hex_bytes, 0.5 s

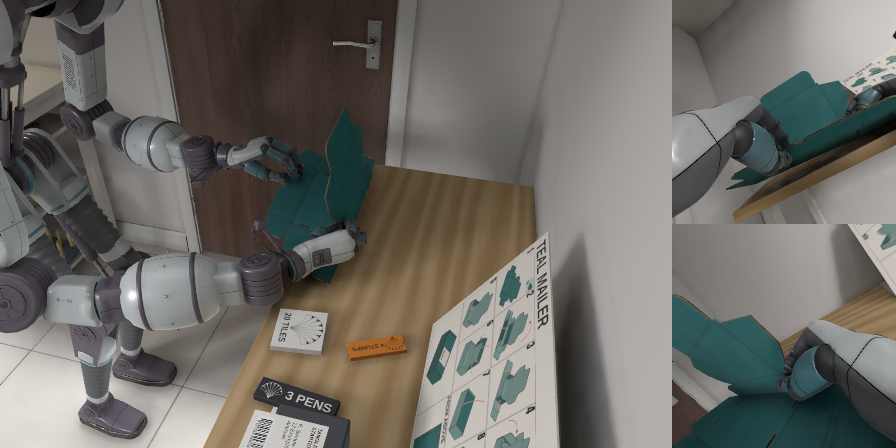R 30 742 975, 25 24 94, 96 -18 -21, 0, tips 20 48 153, 26 65 154, 6 66 153. L -94 726 1148, 84 50 -19, -49 86 12, 0, tips 21 -50 153, 30 -67 152, 5 -70 153. Base. Camera 1593, 1 60 80, 100 -2 0

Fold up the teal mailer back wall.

7D38C28008EE7EDB8DFFF8008008007FD7FF804800800800805A2789490F7FF801FFF800800800800800800800800800800800800
